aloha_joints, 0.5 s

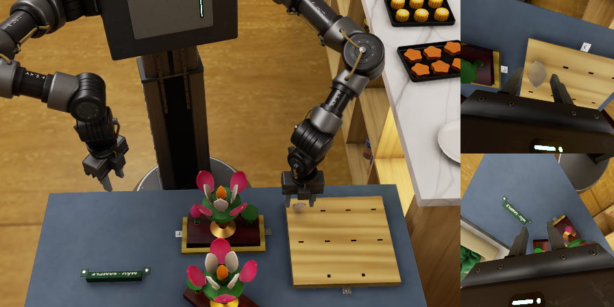R joints 107 33 -116 121 -68 4 129, 452 -233 264, 0 1 -100, -72 69 1, 38. L joints 79 29 -114 87 -61 -8 134, 514 251 64, -1 0 -100, 24 97 0, 56. Torso joints 865. Base. Camera 1326 -138 1382, -61 14 -78, 25 97 -2
[1.376, 0.505, -1.988, 1.514, -1.059, -0.134, 2.343, 0.51, 1.876, 0.584, -2.032, 2.109, -1.188, 0.075, 2.248, 0.34, 0.865, 0.000, 0.000, 0.000]

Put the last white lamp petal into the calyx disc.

[1.334, 0.493, -1.992, 1.470, -1.023, -0.156, 2.318, 0.51, 1.875, 0.583, -2.032, 2.107, -1.188, 0.076, 2.247, 0.34, 0.865, 0.000, 0.000, 0.000]
